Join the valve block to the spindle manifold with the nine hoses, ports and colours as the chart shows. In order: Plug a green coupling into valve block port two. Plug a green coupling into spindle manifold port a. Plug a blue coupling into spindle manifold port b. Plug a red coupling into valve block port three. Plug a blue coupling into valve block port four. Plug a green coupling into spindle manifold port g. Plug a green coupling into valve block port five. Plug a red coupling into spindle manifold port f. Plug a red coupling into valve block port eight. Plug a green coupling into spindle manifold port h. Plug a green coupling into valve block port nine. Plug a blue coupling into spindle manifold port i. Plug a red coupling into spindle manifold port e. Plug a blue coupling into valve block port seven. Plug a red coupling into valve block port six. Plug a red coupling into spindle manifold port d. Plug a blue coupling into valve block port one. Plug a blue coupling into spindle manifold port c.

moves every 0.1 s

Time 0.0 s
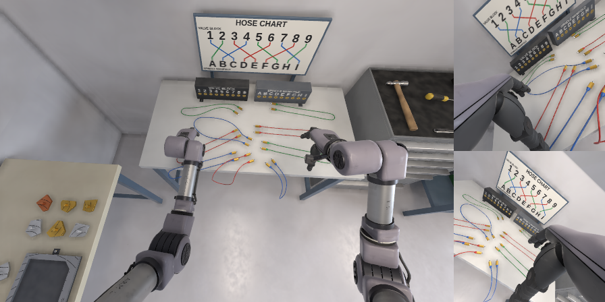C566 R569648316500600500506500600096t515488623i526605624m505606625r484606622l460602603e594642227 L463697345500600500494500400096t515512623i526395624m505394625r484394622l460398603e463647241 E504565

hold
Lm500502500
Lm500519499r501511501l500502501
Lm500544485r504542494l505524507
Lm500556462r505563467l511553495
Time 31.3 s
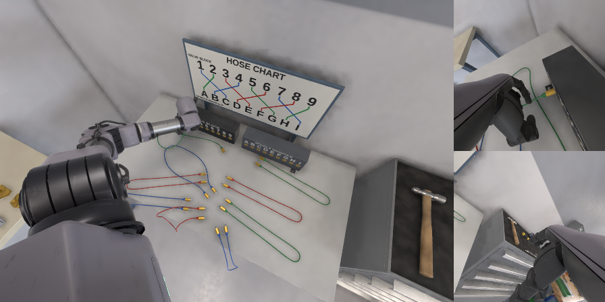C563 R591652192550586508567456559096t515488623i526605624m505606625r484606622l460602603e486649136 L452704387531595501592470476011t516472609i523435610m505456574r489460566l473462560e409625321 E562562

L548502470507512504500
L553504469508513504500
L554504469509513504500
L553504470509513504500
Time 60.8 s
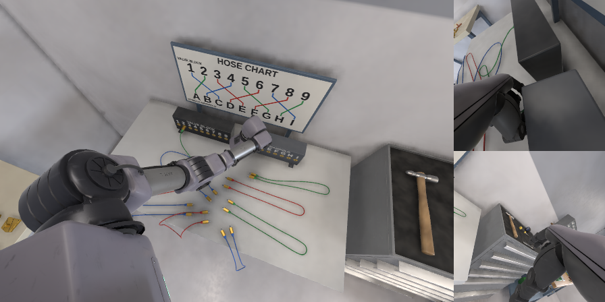C562 R591647193549587509567456560096t515488623i526605624m505606625r484606622l460602603e486644137 L518710364532595501595468498000t507461607i522445610m505455562r488457556l472459551e476638303 E562562

L502500497
L501502495
L500503493
hold
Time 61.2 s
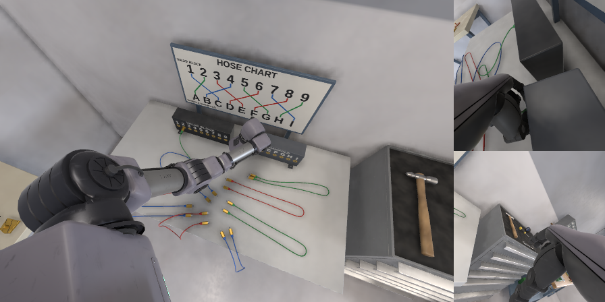C562 R591647193550586509567455559096t515488623i526605624m505606625r484606622l460602603e486644136 L518711363533594502594467497000t510462607i522445610m505455562r488457556l472459551e474640301 E562562

hold
hold
L501502497t505486493i499516490
L502501499t502495498i500506497
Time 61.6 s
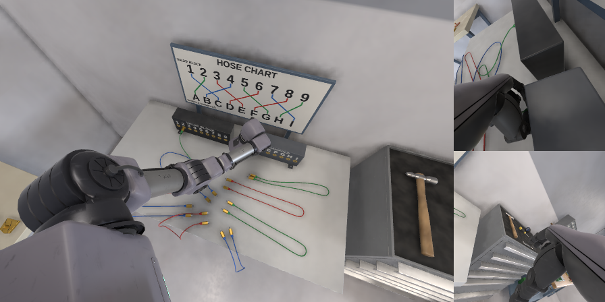C562 R591647193550586509567455559096t515488623i526605624m505606625r484606622l460602603e486644136 L518711363533594502594467497000t511462607i522445610m505455562r488457556l472459551e474640301 E562562

Lt500501500i500500501
Li500499500
Lt501501500
Lt501501500i500499499
Lt500503500i500498499
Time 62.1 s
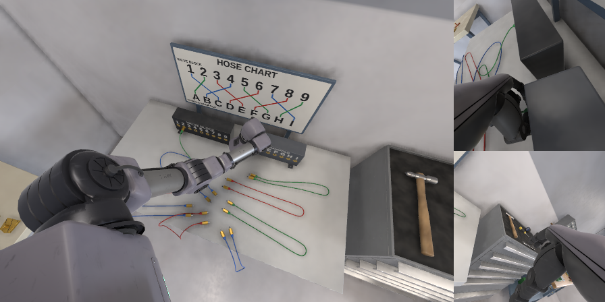C562 R591647193550586509567456559096t515488623i526605624m505606625r484606622l460602603e486644136 L518711363533594502594467497000t510464607i522442610m505455562r488457556l472459551e474640301 E562562

Lt502506500i501495499m500501503r500501503l500501502
Lt504506501m500501506r500501505l500501504
Lt504503501i500496500r500501505l500501504
L499499500t503500501i500499500m500500506r500501506l500501505
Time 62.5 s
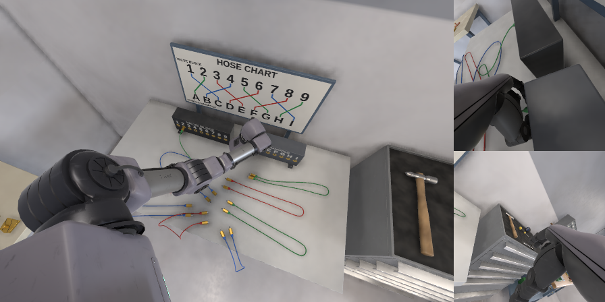C562 R592651195550586509567456560096t515488623i526605624m505606625r484606622l460602603e487648138 L519715365533594502594467498008t514470608i522437609m505456567r488458560l472460554e475644303 E562562

L498498500i500501500m500500506r500501505l500501504
L497494498t501499500m500500505r500501504l500501504
L495488495m500500503l500501503
L493484491t500503500i500497500
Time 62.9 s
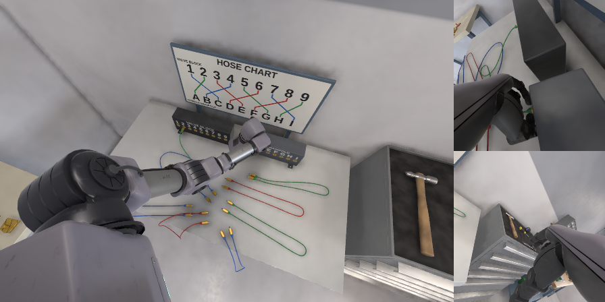C562 R592651195550586509567456560096t515488623i526605624m505606625r484606622l460602603e487648138 L517712364533594502594467498006t515469608i522438609m505457573r489460565l473462559e472645302 E562562

L489480485500502501500t500504500i500496500m500500501r500500501
L484480478501506501500
L477484472503513502500
L469490467504520503500
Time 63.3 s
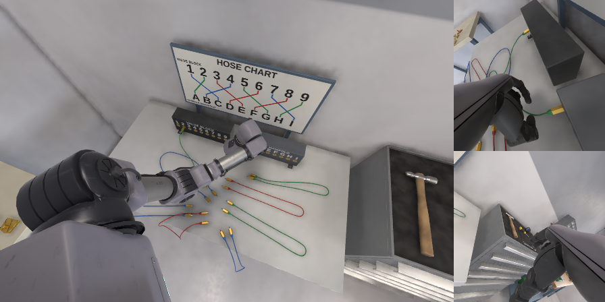C562 R592651195549586509567456560096t515488623i526605624m505606625r484606622l460602603e487648138 L511704356532595501594469489012t515473608i523435609m505457574r489460566l473462560e461650295 E562562

L464497466505526504500
L461502467506529505500
L460504468507530505500
L459505468508530505500
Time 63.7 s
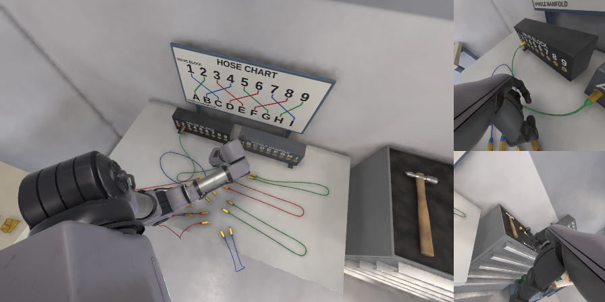C562 R592651195549586509567456560096t515488623i526605624m505606625r484606622l460602603e487648138 L495704342525597498584477451012t515473608i523434609m505457574r489460566l473462560e442655278 E562562

L458505466508532505500
L456505465508533505500
L457504465507532505500
L460504468507530504500
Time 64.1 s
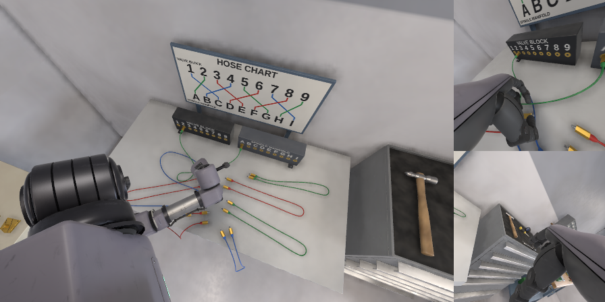C562 R591647193549586509567456560096t515488623i526605624m505606625r484606622l460602603e486644136 L477701326517598499555489417012t515473608i523434609m505457574r489460566l473462560e418646256 E562562

L462505470507529504500
L466508474506525503500
L474511483504519502500
L484513493502512501500
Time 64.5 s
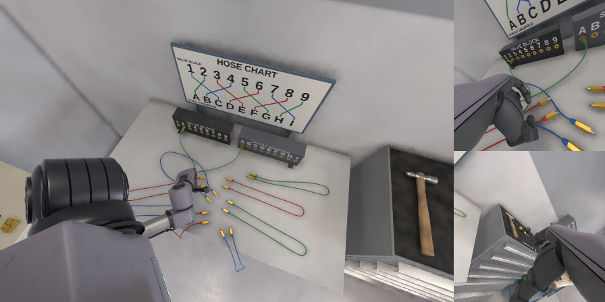C562 R591647193549586509567456560096t515488623i526605624m505606625r484606622l460602603e486644136 L464704316512599502523499403012t515473608i523434609m505457574r489460566l473462560e401634244 E562562

L492513501
L496512504501501500500
L499509504
L500505502500500500500
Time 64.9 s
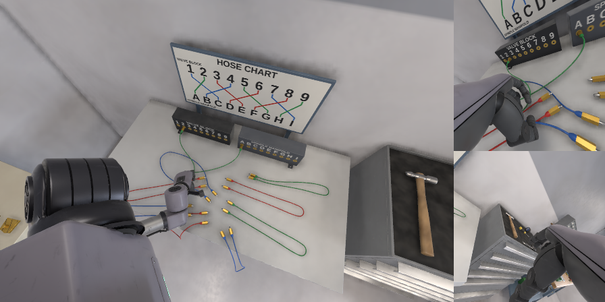C562 R592651195550586509567456560096t515488623i526605624m505606625r484606622l460602603e487648138 L462713319512599503518500402012t515473608i523434609m505457574r489460566l473462560e399637247 E562562

L500502501
hold
hold
L500505498
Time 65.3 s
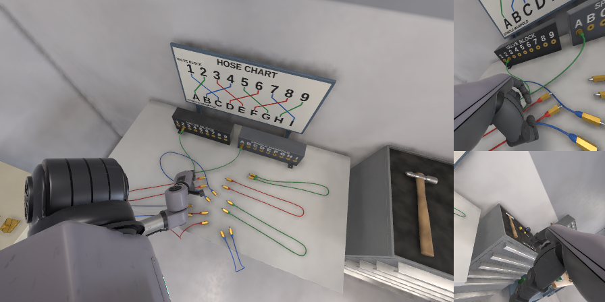C562 R592651195550586509567456560096t515488623i526605624m505606625r484606622l460602603e487648138 L462713319512599502518500402012t515473608i523434609m505457574r489460566l473462560e399637248 E562562

L501511497
L502518496500499500500
L502522496
L501521497
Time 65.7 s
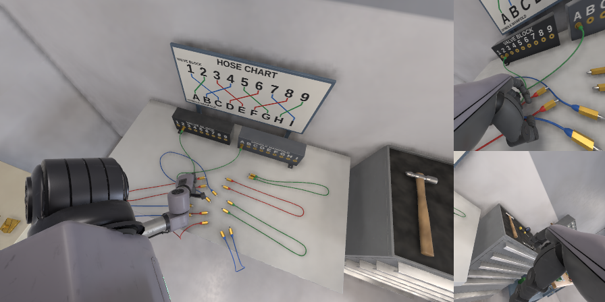C562 R592651195550586509567456560096t515488623i526605624m505606625r484606622l460602603e487648138 L462720318512599502519500402012t515473608i523434609m505457574r489460566l473462560e402639247 E562562

L501517498
L502511500
L505506502
L507502503
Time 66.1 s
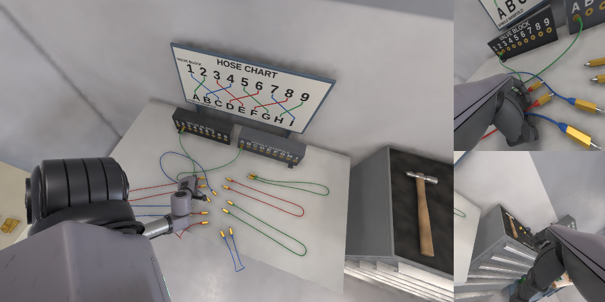C562 R592651195550586509567456560096t515488623i526605624m505606625r484606622l460602603e487648138 L463725317512599502519500402012t515473608i523434609m505457574r489460566l473462560e404640248 E562562

L509501504
L509501504
L509501504
L505502502t501500500
